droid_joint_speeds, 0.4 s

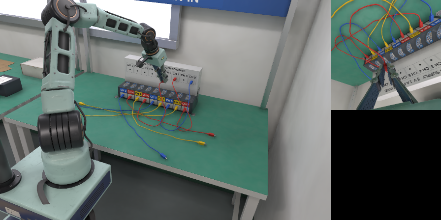R joints -39 41 -61 92 47 41 -17, 678 -65 190, 47 -16 -87, 31 95 -1, 11. Torso joints 291. Base. Camera -407 -434 674, 82 26 -50, 34 -94 6

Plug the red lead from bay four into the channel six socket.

[0.45, 0.12, 0.44, -0.42, 0.13, 0.11, -0.53, 1.00, 0.000, 0.000, 0.000, 0.000]
